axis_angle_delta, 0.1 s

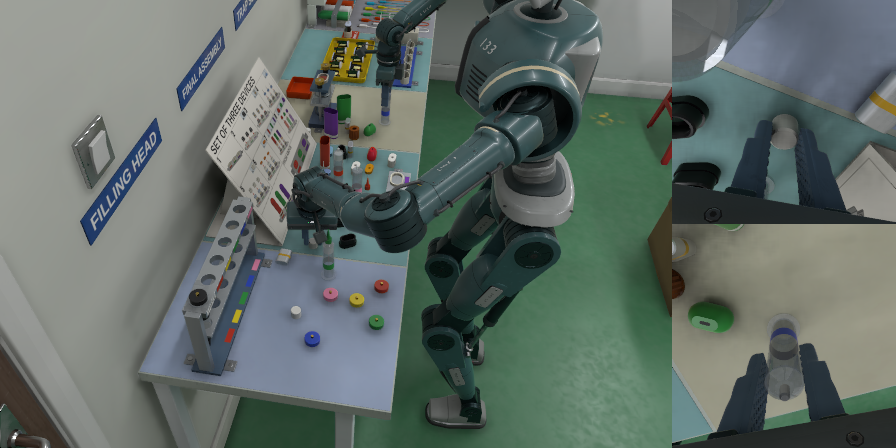R 338 -366 83, -1 -1 -100, -10 -100 1, 25. L 452 194 26, 5 -20 -98, 99 17 1, 20. Base. Camera 246 1145 991, 11 -72 -69, -99 -16 0

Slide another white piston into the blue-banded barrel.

right position: 0.0 0.3 1.2; rotation: 0.95 -0.30 0.00 1.1; gripper: 1.5
left position: 0.0 0.0 1.3; rotation: -0.70 -0.11 -0.71 0.7; gripper: 1.2
base: 0.0 0.0 0.0
